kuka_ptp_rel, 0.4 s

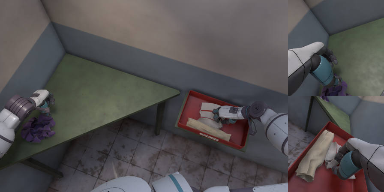R joints 93 113 -101 108 135 -37 -78, 369 -641 25, 2 1 -100, 76 65 2, 10, tips 23 47 150, 30 75 153, 6 78 153. L joints 101 53 -79 110 64 -67 40, 733 171 143, -11 0 -99, -94 33 10, 46, tips 21 -25 153, 30 -91 154, 6 -91 154. Torso joints 451. Base. Camera 111 -87 1286, 40 -16 -90, -38 -92 0

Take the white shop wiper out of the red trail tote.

R: PTP_REL {A1 0.20, A2 0.38, A3 -0.25, A4 -0.16, A5 0.32, A6 -0.36, A7 -0.62}
R: GRIP(0.0)
R: SET_thumb({thumb_x 0.4, thumb_y 8.1, thumb_z -2.2})
R: SET_index({index_x -0.1, index_y -6.2, index_z -1.3})
R: SET_middle({middle_x 0.0, middle_y -4.1, middle_z -1.2})
L: GRIP(46.5)
